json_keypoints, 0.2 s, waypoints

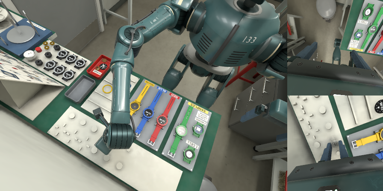R 608 -206 38, -5 -35 -94, -100 9 2, 23. L 343 232 179, 0 0 -100, 0 -100 0, 110. Base. Camera 676 -68 622, -44 -17 -88, -51 85 9
{"right": {"points": [613.6, -164.5, 150.6, 629.6, -208.0, 37.9, 586.6, -204.2, 38.6]}, "left": {"points": [343.2, 232.1, 298.7, 343.1, 167.0, 178.7, 343.1, 297.0, 178.6]}, "base": [0.0, 0.0, 0.000]}

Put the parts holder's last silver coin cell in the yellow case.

{"right": {"points": [581.4, -169.0, 168.3, 595.7, -204.9, 53.0, 556.9, -202.1, 53.9]}, "left": {"points": [342.9, 231.7, 298.8, 342.9, 166.7, 178.8, 342.9, 296.7, 178.8]}}
